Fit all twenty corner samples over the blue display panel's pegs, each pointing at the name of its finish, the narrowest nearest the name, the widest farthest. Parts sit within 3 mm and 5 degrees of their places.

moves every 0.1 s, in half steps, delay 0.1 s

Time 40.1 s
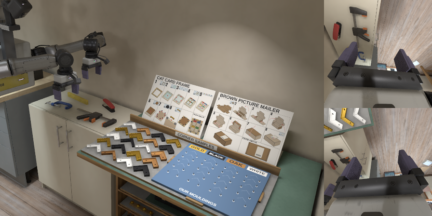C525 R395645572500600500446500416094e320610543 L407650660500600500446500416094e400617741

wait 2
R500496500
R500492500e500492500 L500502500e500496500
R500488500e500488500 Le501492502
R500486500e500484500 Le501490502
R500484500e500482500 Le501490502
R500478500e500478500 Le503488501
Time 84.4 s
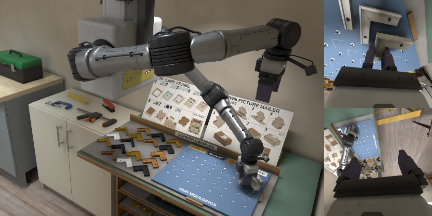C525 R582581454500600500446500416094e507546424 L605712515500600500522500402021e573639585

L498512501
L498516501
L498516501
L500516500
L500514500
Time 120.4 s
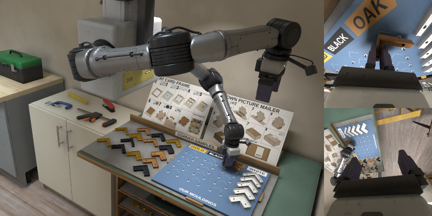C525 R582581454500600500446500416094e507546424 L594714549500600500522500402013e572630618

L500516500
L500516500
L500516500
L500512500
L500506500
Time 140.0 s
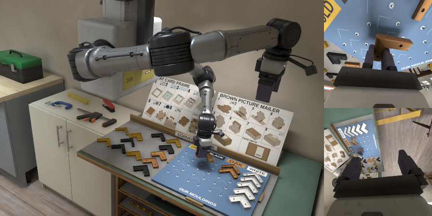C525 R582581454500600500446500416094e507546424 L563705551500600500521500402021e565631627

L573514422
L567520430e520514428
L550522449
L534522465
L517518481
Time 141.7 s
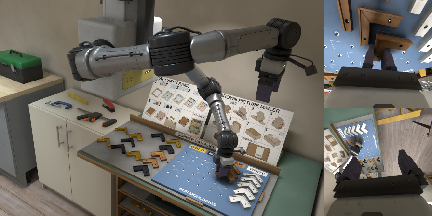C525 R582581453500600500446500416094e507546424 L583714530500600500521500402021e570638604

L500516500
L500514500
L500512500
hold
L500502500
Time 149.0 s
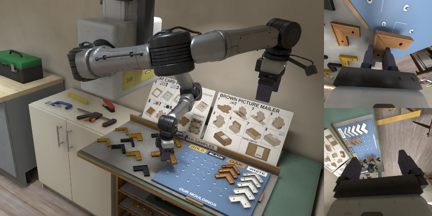C525 R582581454500600500446500416094e507546424 L518706545500600500521500402025e548649620

L596500454e543484472
L596500454e539484472
L596500454e536484469
L596500454e535486467
L596500454e534486465
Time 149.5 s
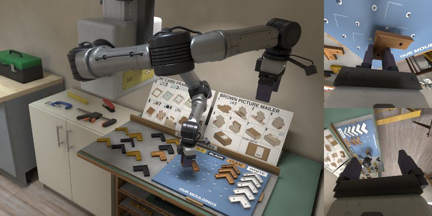C525 R582581454500600500446500416094e507546424 L543707533500600500522500402025e559645612

L594502455e529486462
L594506455e526488459
L587510457e522492459
L578516463e518494460
L562518470
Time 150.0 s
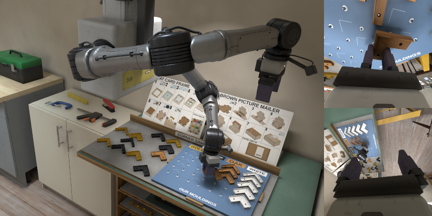C525 R582581453500600500446500416094e507546424 L567708522500600500522500402025e567642602

L543518479
L522516490
L508510497
hold
L500502500
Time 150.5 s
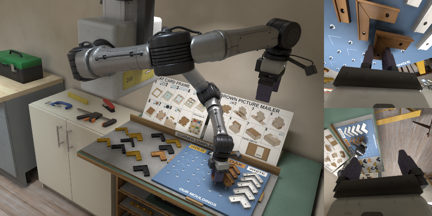C525 R582581454500600500446500416094e507546424 L575712518500600500522500402025e568642596

hold
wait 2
L500506500
L498512501
L497516499
L500516500
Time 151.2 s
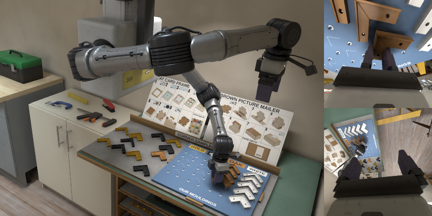C525 R582581454500600500446500416094e507546424 L575714518500600500522500402025e568642596

L500516500
L500514500
L500514500
L500512500
L500508500
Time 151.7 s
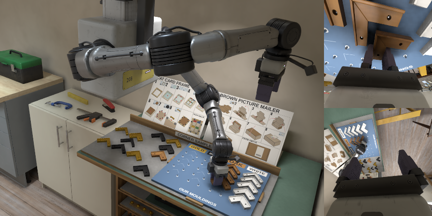C525 R582581454500600500446500416094e507546424 L575718518500600500522500402025e567644595

hold
hold
L500502500500498500510
L500502500500498500504
hold
hold
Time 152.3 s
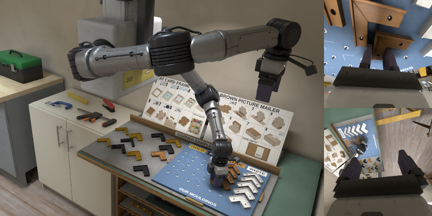C525 R582581454500600500446500416094e507546424 L575718518500600500522500403033e566644594

hold
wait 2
L500484500
L500468500
L497456503
L489456510
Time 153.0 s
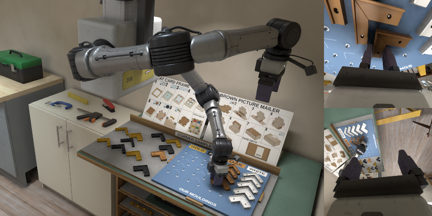C525 R582581453500600500446500416094e507546424 L575715518500600500522500403029e567643595

L467462526e507488533
L447472542502502499511e500490544
L430484554
L421494559
L417500565
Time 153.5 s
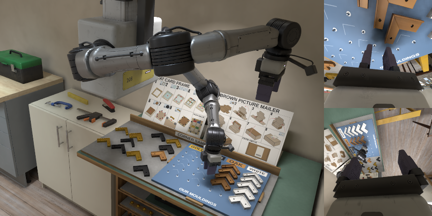C525 R582581454500600500446500416094e507546424 L565707526501600501521500402034e567641605

L415500565
L416500563e475498555
L416502563e476496553
L417502565
L417500565499500503500
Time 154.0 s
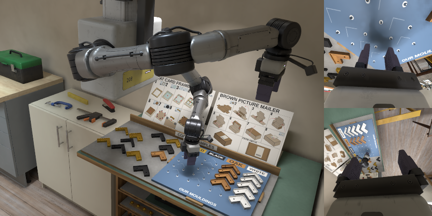C525 R582581453500600500446500416094e507546424 L543706542501600500522500402040e560641619

L416500563
L417502565
L416504563e466496541
L416508563e466496537
L423516558e465498533
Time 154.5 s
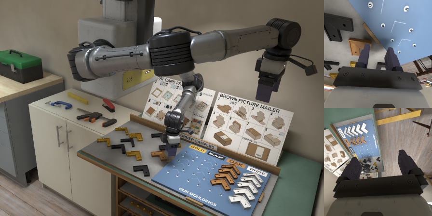C525 R582581454500600500446500416094e507546424 L521707558500600500521500402040e550640632

L430522556
L447524542500502500500
L463522528
L481518513
L491512505
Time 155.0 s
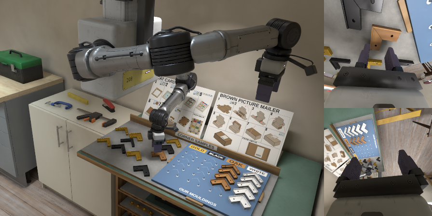C525 R582581454500600500446500416094e507546424 L505712570500600500521500402040e542640639

L499508503
hold
hold
hold
L500510500500498500500
L500520500
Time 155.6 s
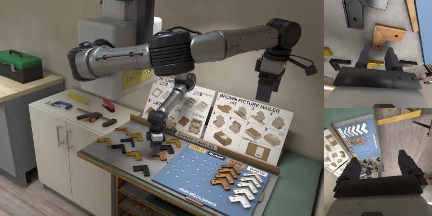C525 R582581454500600500446500416094e507546424 L504714571500600500521500402040e541641639

L500528500
L500530500
L501526502
L500518500
hold
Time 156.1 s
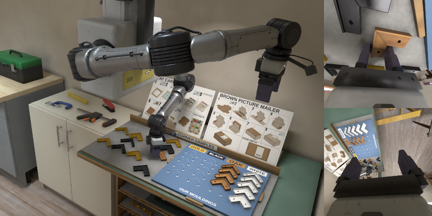C525 R582581453500600500446500416094e507546424 L504720571500600500521500402040e540642638

hold
L500500500
L500500500500500500460
hold
hold
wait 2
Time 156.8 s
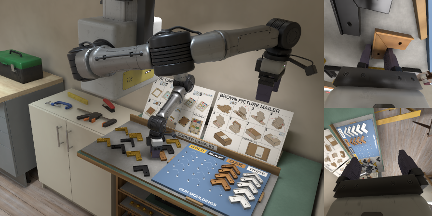C525 R582581454500600500446500416094e507546424 L504721571500600500521500402031e539643638

hold
hold
hold
L500484500e508496499
L500468500e511492502
L505456496
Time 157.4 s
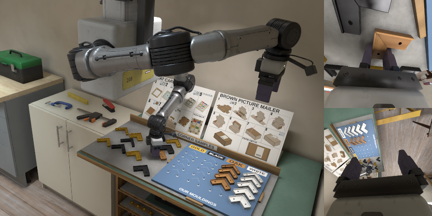C525 R582581453500600500446500416094e507546424 L504719571500600500522500402029e540642638

L511452490
L528452469
L546458450
L563472432e536510456
L571484425e539514446
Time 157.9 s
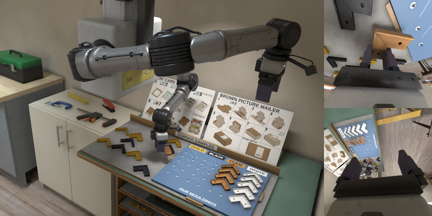C525 R582581454500600500446500416094e507546424 L511708564500600500521500402029e544641637

L574494420e537516441
L572498420e532514440
L574500420e532512438
L576500421e532510438
L574500421e531508436
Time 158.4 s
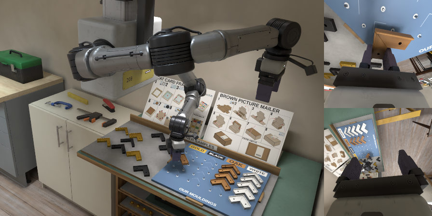C525 R582581454500600500446500416094e507546424 L530707544500600500521500402029e554644622

L573498422e528506435
L574498421e526504434
L574500421e525504432
L574502420e524502428
L573506422e521500427
